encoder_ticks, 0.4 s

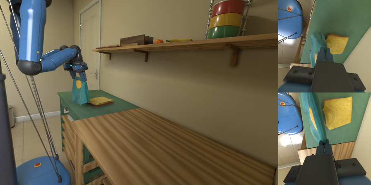R joints -21 -16 134 -6 -101 -74, 365 -131 251, 31 1 -95, 95 4 31, 7. L joints -43 -7 126 -13 -106 131, 359 22 251, 31 2 -95, 95 4 31, 7. Torso joints 841. Base. Camera -155 -1105 397, 77 61 -21, 63 -77 8
1812,1862,3577,1983,899,1210,7,1555,1969,3484,1895,839,3533,7,841,0,0,2048

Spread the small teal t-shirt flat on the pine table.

1813,1862,3577,1984,900,1209,5,1555,1967,3486,1895,844,3534,5,841,0,0,2048
